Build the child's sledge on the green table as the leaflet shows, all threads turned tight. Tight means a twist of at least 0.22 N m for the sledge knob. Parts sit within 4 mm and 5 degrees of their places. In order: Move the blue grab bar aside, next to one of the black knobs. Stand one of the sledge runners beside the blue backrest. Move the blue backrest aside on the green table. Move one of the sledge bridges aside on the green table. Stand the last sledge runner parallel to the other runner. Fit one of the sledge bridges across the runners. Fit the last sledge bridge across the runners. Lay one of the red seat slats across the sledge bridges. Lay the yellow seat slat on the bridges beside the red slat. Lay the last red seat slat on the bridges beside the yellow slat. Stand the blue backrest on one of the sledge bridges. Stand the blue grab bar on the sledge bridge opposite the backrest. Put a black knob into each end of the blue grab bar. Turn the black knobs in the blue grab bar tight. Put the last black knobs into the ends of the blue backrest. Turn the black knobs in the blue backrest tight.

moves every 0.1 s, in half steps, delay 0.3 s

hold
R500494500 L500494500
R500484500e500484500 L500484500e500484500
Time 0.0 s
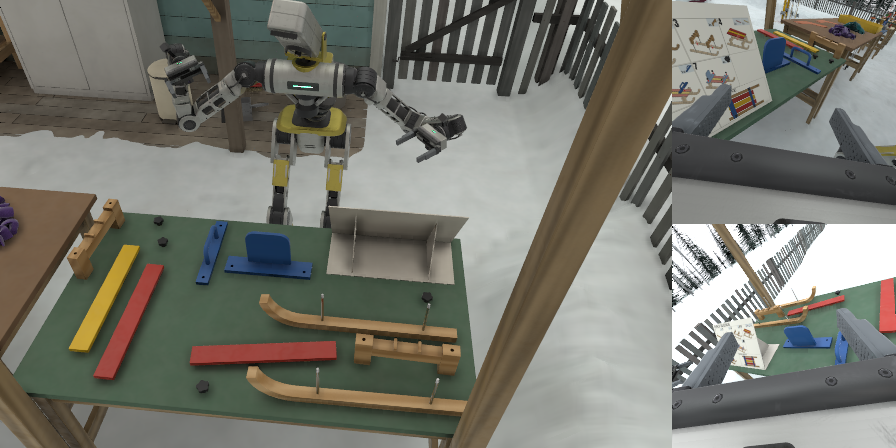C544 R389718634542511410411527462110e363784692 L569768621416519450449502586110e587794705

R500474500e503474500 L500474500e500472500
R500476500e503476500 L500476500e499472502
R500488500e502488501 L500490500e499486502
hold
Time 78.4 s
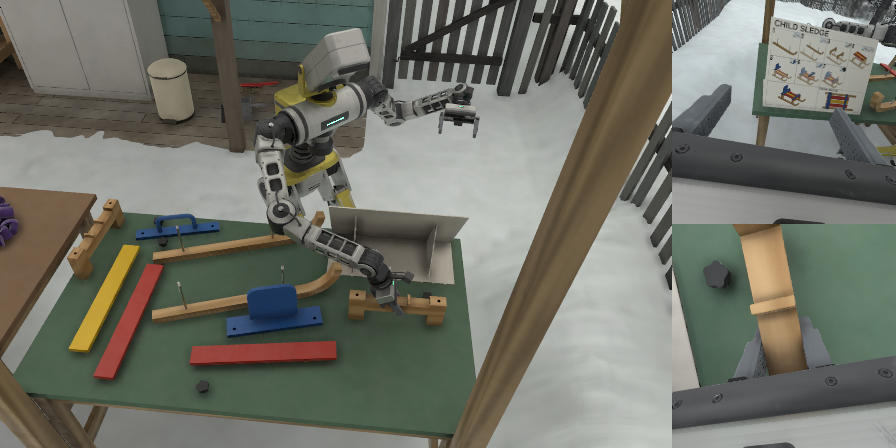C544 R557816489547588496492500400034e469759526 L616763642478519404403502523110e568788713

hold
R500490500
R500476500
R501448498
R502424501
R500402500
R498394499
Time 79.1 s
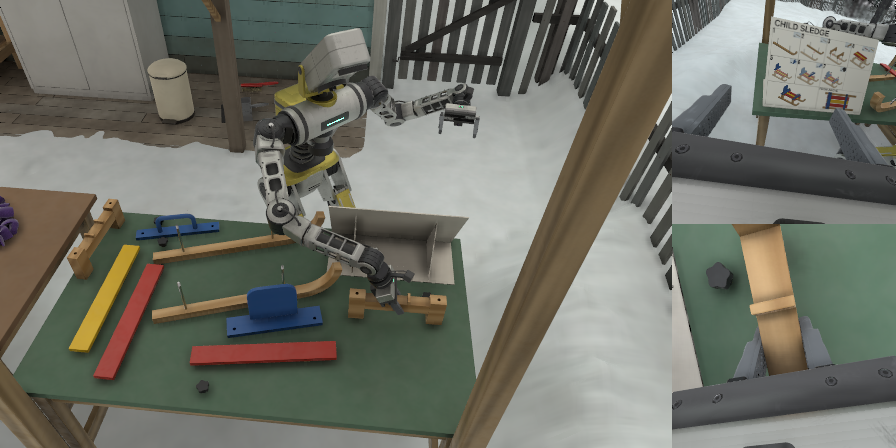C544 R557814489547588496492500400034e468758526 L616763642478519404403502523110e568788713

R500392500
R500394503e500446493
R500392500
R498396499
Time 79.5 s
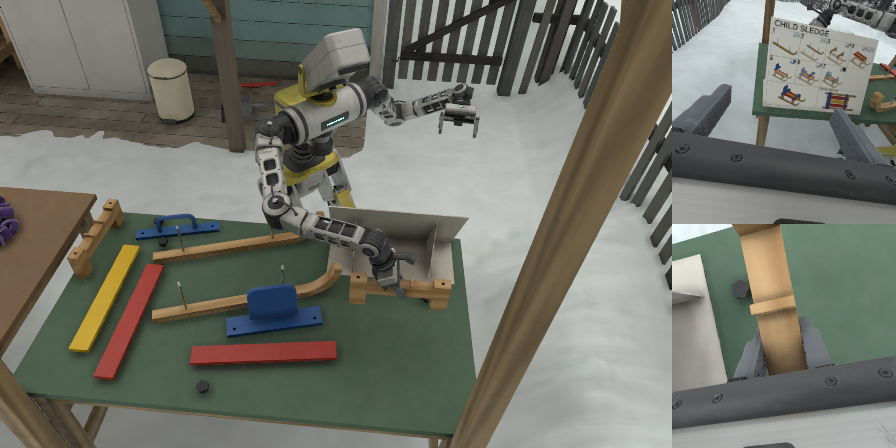C544 R557794489547588496492500400034e467750523 L616763642478519404403502523110e568788713

R500416500
R502440501
R502468501
R500488500
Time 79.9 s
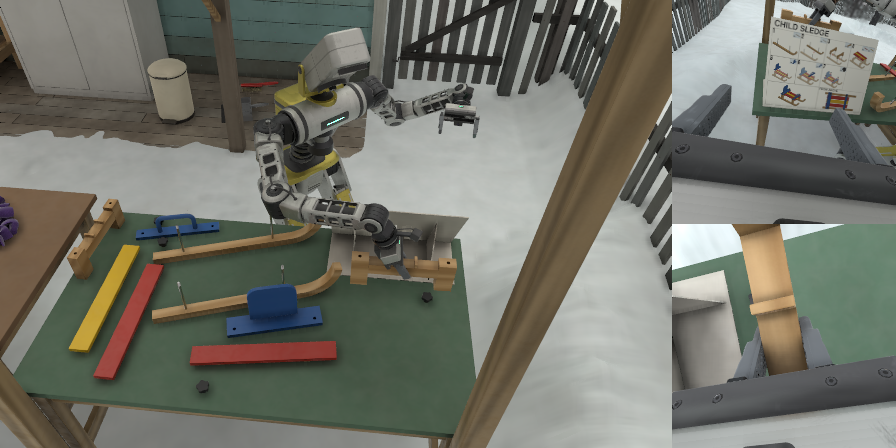C544 R557772489547588496492500400034e468739522 L616763642478519404403502523110e567788713

hold
hold
B499500497
B499500487
B499500472
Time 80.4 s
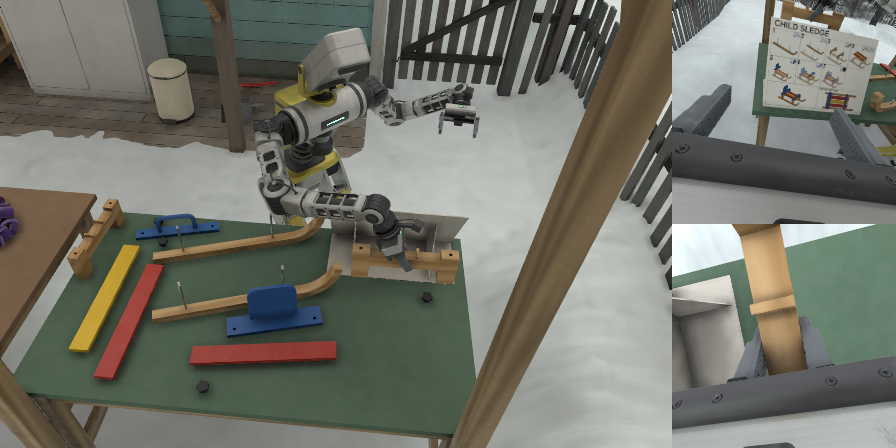C544 R558766489547588496492500400034e469735523 L616763642478519404403502523110e567788713

R496498499 B499500456
R494498498500502500500 L500500497 B499500444
B499500435
B499500429
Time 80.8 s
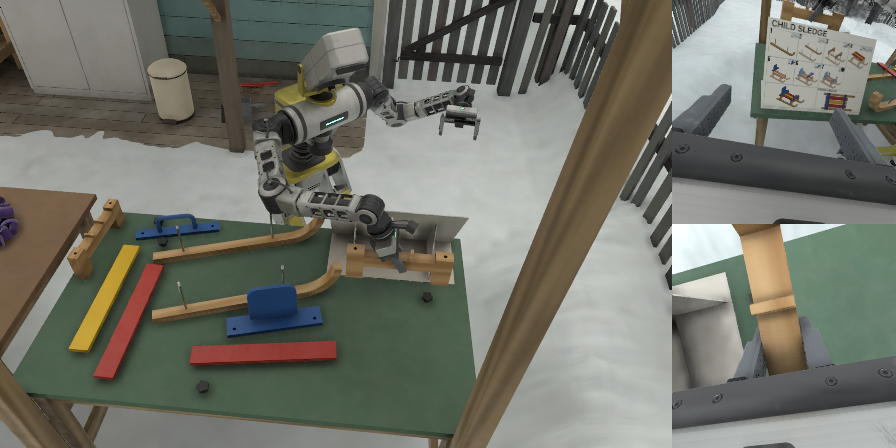C544 R552766487547588495488500401034e464735524 L616763638475519405404502526110e570788710

B499500426
B498500426
L500500500 B498500430
R499496502 B499500437
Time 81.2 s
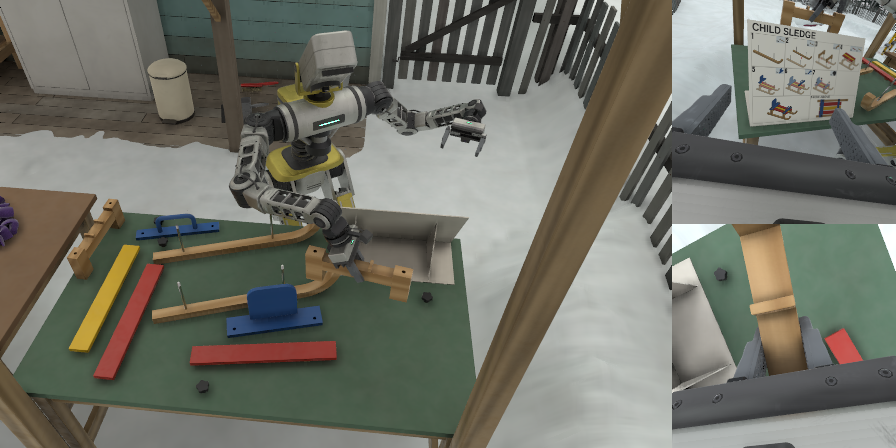C544 R526767479545588487472500404034e442736530 L613763618460519410409502541110e581788694

B499500447
R502498501 B499500460
L500498503 B499500475
R504498501 L502500504 B500500489
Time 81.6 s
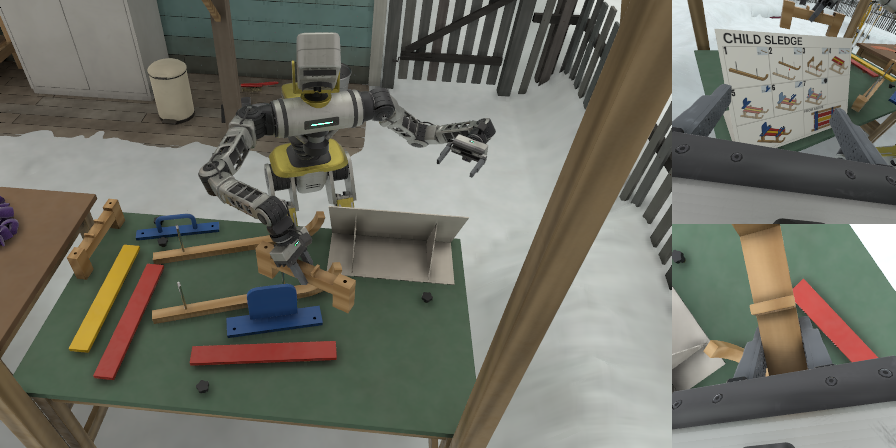C544 R486766475541588477450500413034e420736543 L604763590440519422421502561110e590788674

R506498499
hold
hold
hold
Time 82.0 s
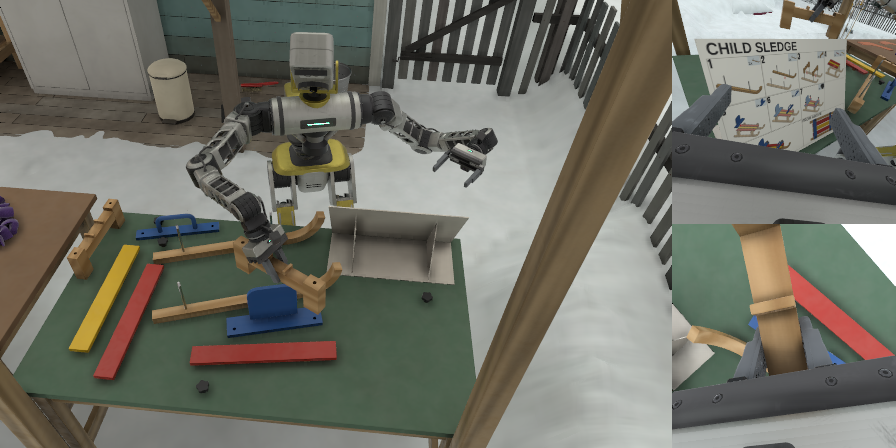C544 R472766476539588473443500418034e412736549 L599763580434519428427502568110e592788666

hold
R497498525500508500500
R490496550500518500500
R485496578500528500500
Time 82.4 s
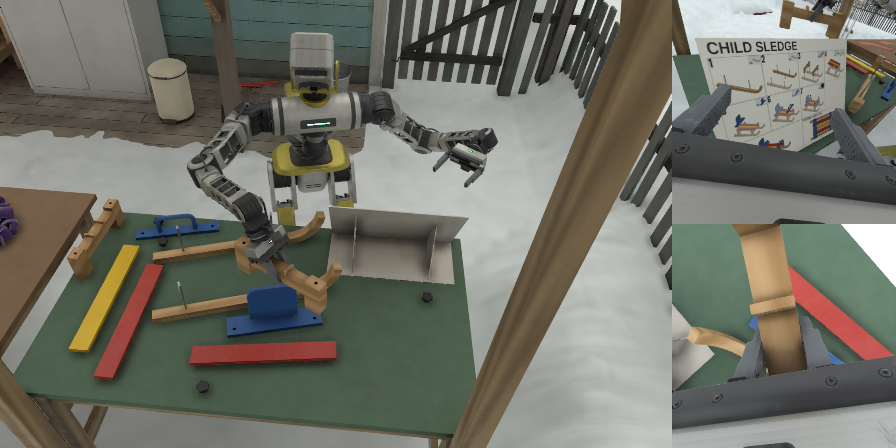C544 R473766476539588473443500418034e413735549 L599763581434519427426502568110e592788666

R481496596500534500500
R479496609501538498500
R478496611501538498500
R478496611500538500500
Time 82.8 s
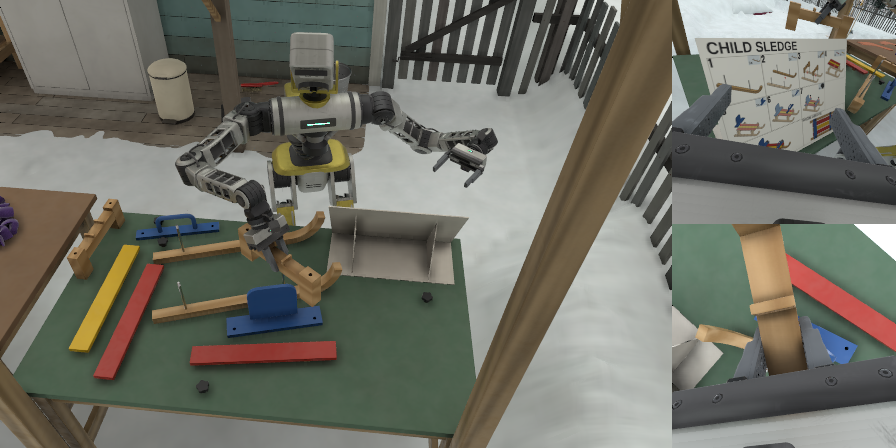C544 R471766488534588467431500427034e403736552 L599763581434519427426502568110e592788666

R479498609502538501500
R479496609503538500500
R478496603501538498500
R482496589500532500500
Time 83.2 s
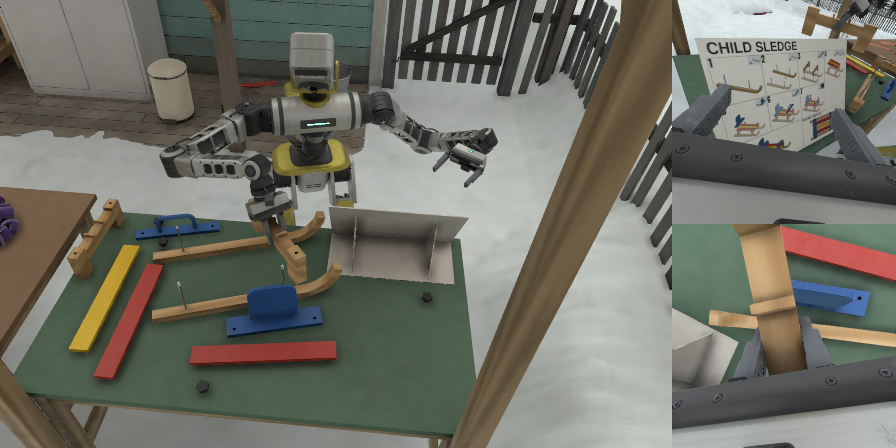C544 R467766508526588459415500447034e390736560 L599763581434519427426502568110e592788666

R487498565502522501500
R492498534502512501500e502486501
hold
hold
